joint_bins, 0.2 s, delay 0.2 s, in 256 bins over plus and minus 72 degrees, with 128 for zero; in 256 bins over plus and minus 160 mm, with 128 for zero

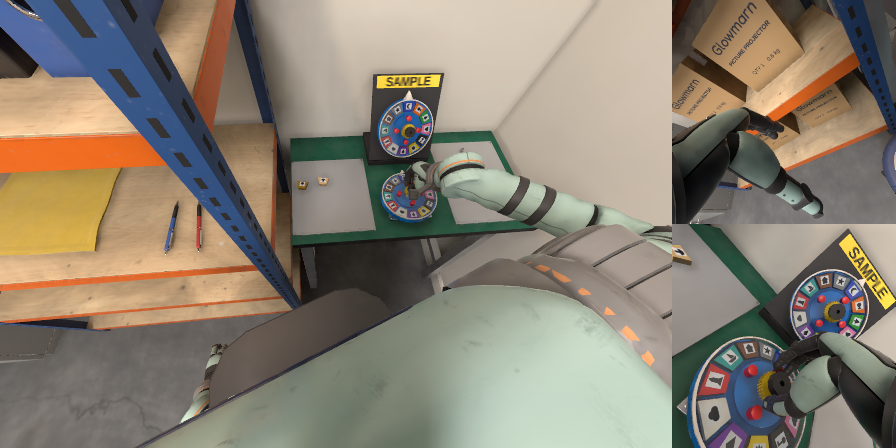R joints -13 65 -7 130 45 -77 83, 349 -391 373, 1 0 -100, 95 -32 0, 31, tips 9 17 104, 21 59 105, 5 63 105. L joints -29 16 -20 88 -20 -20 45, 177 243 81, 0 0 -100, -100 0 0, 81, tips 13 10 103, 18 -89 104, 3 -90 105. Torso joints 271. Base. Camera 100 -30 904, 39 -22 -89, -42 -91 4

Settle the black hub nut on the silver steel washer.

128 131 132 132 133 123 131 108 128 128 128 128 128 128 128 128 128 128 128 128 128 128 128 128 255 128 128 128 128 128 128 128 128 128 128 128 128 128
